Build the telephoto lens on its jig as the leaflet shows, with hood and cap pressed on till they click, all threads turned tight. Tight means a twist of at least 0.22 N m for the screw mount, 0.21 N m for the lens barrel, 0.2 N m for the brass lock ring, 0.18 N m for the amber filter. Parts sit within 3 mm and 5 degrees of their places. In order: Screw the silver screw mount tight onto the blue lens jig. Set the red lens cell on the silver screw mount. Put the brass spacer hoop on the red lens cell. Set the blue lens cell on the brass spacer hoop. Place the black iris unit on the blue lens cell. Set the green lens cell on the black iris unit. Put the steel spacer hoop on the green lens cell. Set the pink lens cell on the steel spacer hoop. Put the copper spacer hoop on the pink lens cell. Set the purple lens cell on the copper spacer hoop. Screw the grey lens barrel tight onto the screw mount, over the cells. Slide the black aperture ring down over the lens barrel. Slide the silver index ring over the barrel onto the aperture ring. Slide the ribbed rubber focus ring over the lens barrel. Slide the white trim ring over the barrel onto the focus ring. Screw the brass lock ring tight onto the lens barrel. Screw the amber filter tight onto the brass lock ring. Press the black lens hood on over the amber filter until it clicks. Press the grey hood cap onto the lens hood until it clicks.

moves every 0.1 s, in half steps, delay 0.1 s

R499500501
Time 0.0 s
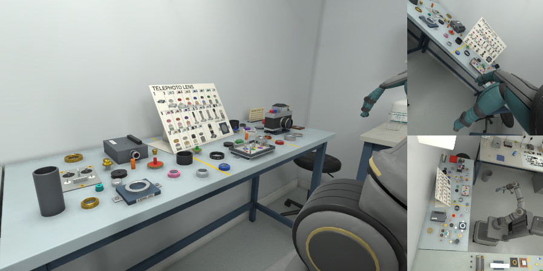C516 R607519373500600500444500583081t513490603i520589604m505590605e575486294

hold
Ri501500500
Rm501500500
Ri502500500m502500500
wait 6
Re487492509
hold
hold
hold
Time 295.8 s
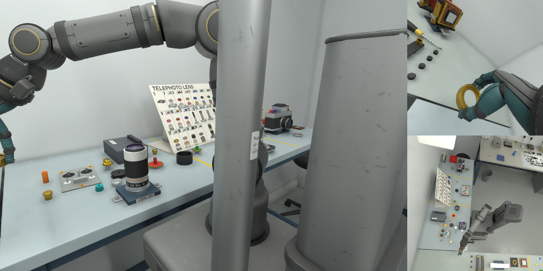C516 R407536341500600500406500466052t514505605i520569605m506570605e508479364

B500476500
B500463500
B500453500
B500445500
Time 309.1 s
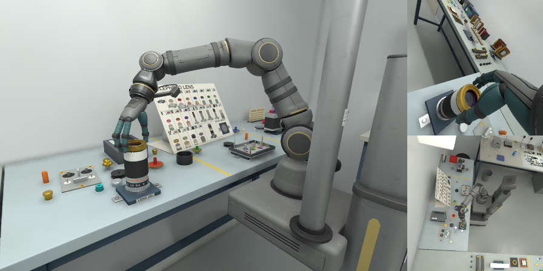C516 R458541384500600501467501406070t513498605i520580606m506580605e542488420

R501500504500392500500
R501502504499434499500
R503502503500470497500
hold
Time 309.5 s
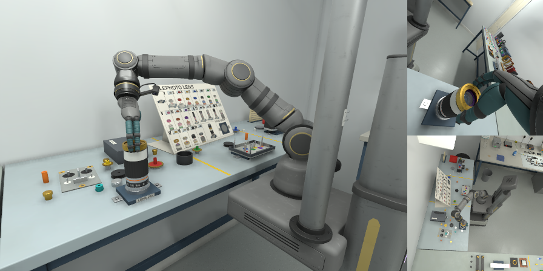C516 R458541384499600500530500404070t513498605i520580606m506580605e525502420

hold
hold
Rt499501500i500498500m500498500
Rt499504500i500496500m500495500
hold
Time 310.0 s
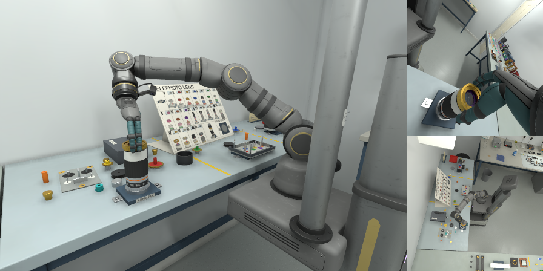C516 R458541384500600500533500406069t513498605i520579606m506580605e524504419

Ri500496500m500495500
Rt500503500i500496500m500495500
Rt500503500i500496500m500495500
Ri500496500m500495500
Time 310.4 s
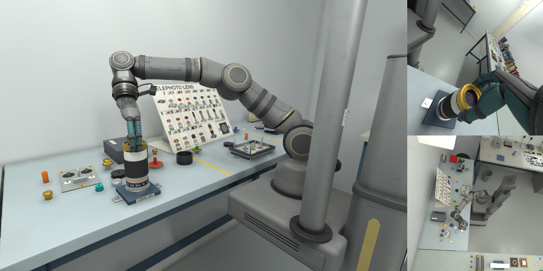C516 R458541384500600500533500406059t513503605i520574606m506573606e524504419

Rt500503500i500496500m500501500
Ri500496500
Rt500503500i499499500m500497499
Rt501514499i499493499m499491498
Rt501524497i499488499m499486497
R500498503500506500500t502526496i499486498m499486497
R501498501500542503500t502528495i498484498m500484497
R501498501500584503500
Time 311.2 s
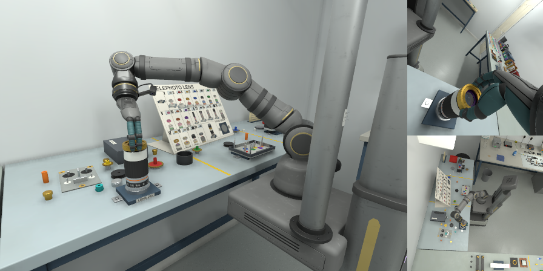C516 R459541384500600500533500405052t513507605i521571605m505572605e524504419

R501498501500616500500t501527495
R500498503500630500500
R500498503499634499500
R501498504499634501500
